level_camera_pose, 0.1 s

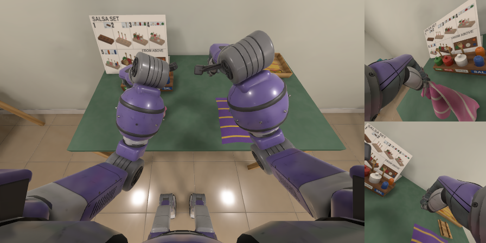R 103 290 375, 0 95 32, 1 -32 95, 0, tips 14 41 124, 21 51 125, 4 50 125, -12 51 121. L -173 351 355, -18 97 17, 71 25 -66, 0, tips 14 -41 125, 21 -52 126, 4 -50 125, -12 -47 121. Base. Head 0 60. Camera 552, 0 87 50, 100 0 0
R526573344500595532501468595000t500500500i500500500m500500500r500500500 L457588339482597517571525434000t500500500i500500500m500500500r500500500 B500500500 E500500

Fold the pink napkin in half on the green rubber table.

Rt501503499i500497499m500499499 L456589339482597517571525434000t505469486i498521490m501508496
